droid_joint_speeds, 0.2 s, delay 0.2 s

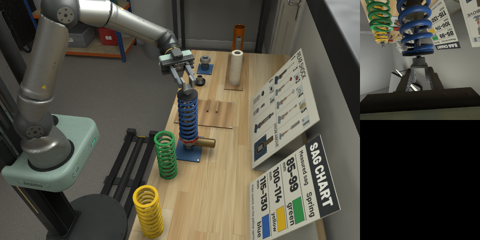R joints -37 25 6 101 -76 94 129, 529 153 309, 50 -84 -19, 86 51 0, 36. Torso joints 459. Camera 667 -542 800, -17 72 -68, 98 19 -4

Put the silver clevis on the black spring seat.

[0.01, 0.03, 0.01, -0.03, 0.04, -0.03, -0.02, 0.51, 0.000]
